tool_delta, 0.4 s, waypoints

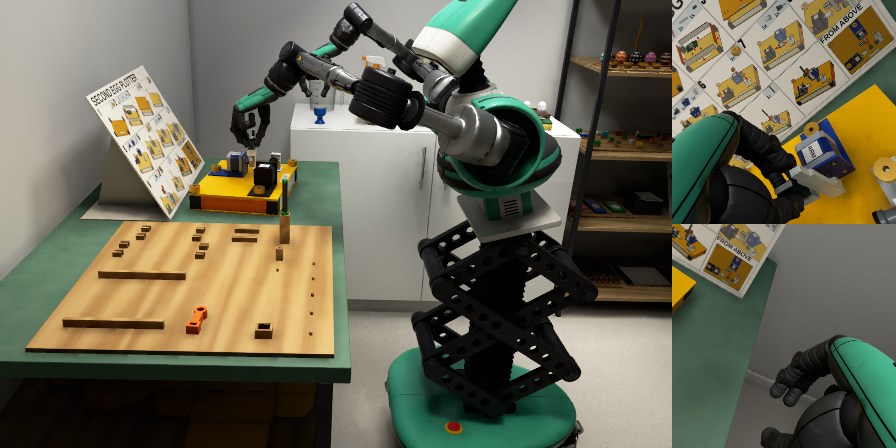R -44 326 1728, 0 100 0, -98 0 18, 26, tips 15 26 124, 23 67 126, 6 67 125, -10 41 66, -22 39 60. L -185 392 1452, -1 100 -2, 100 1 -6, 7, tips 15 -35 125, 24 -57 126, 6 -58 126, -10 -42 56, -22 -42 51. Base. Camera 1378, 1 38 92, 100 -3 0

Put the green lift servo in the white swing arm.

R500500500500500500501t501500500i500500500m500500499r500500500l500500500 L501501506500500500493t502485496i498509497m500507497r500500500l501500500 B500500500
